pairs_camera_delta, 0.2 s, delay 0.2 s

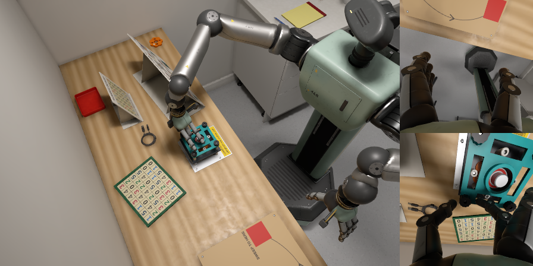R -74 -1 1283, 8 54 84, 69 58 -44, 36, tips 0 -28 145, 23 103 129, 0 26 147, -23 103 129. L 403 257 930, 4 51 86, -61 -67 43, 126, tips 0 76 145, 23 -74 147, 0 -74 147, -23 -74 147. Base. Camera 1222, -4 -51 -86

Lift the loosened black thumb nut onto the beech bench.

R: position x=-1 y=+0 z=+0 rotation rx=+2.0 ry=+27.1 rz=+45.1 thumb thumb_x=+0 thumb_y=+1 thumb_z=+0 index index_x=+0 index_y=+0 index_z=+0 middle middle_x=+0 middle_y=+0 middle_z=+0 ring ring_x=+0 ring_y=+0 ring_z=+0 | L: position x=+0 y=+0 z=+0
